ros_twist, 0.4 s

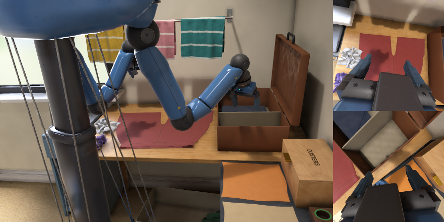R 468 -456 1022, 34 -3 -94, -10 -99 0, 94. L 491 141 1106, 57 21 -80, 34 -94 0, 94. Base. Camera -705 -838 1516, 76 53 -38, 54 -84 -8

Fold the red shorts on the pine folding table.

right_twist: {linear: {x: 0.000, y: 0.000, z: 0.000}, angular: {x: 0.00, y: 0.00, z: 0.00}}
right_gripper: {position: 0.094}
left_twist: {linear: {x: 0.000, y: 0.000, z: 0.000}, angular: {x: 0.00, y: 0.00, z: 0.00}}
left_gripper: {position: 0.094}
cmd_vel: {linear: {x: -0.009, y: 0.021}, angular: {z: 0.004}}
